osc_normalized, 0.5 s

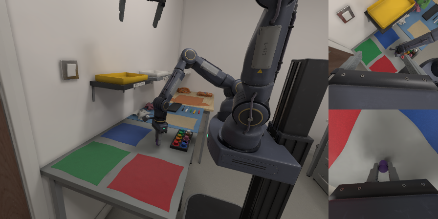R 441 36 36, 0 0 -100, 70 -71 0, 24. L 477 245 605, 40 -41 -82, -70 -71 0, 110. Base. Camera 200 780 480, 27 -91 -31, -95 -31 8

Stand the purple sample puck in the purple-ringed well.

[-0.318, -0.194, 0.243, 0.005, -0.013, 0.014, 0.66, 0.000, 0.000, 0.000, 0.000, 0.000, 0.000, -1.00, 0.000, 0.000, 0.000]
